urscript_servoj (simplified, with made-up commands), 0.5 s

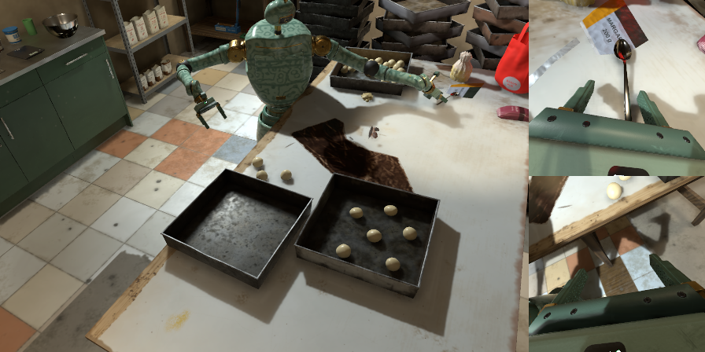R joints 13 78 2 114 -98 60 -44, 529 -353 102, 51 51 -69, 71 -71 0, 110. L joints 32 61 20 43 22 -83 -87, 304 900 22, -27 72 -64, 94 34 -1, 76. Torso joints 181. Base. Camera 2264 -62 1211, -75 -3 -66, 2 100 -6
right: servoj([0.2347, 1.3575, 0.0358, 1.9934, -1.7080, 1.0531, -0.7703])
right: rq_move(0)
left: servoj([0.5606, 1.0655, 0.3518, 0.7529, 0.3851, -1.4484, -1.5249])
left: rq_move(78)
set_torso([0.181])
set_base([0.000, 0.000, 0.0000])

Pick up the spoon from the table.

right: servoj([0.2394, 1.3577, 0.0314, 1.9943, -1.7099, 1.0533, -0.7679])
left: servoj([0.5711, 1.0596, 0.3322, 0.7261, 0.3730, -1.4188, -1.5223])
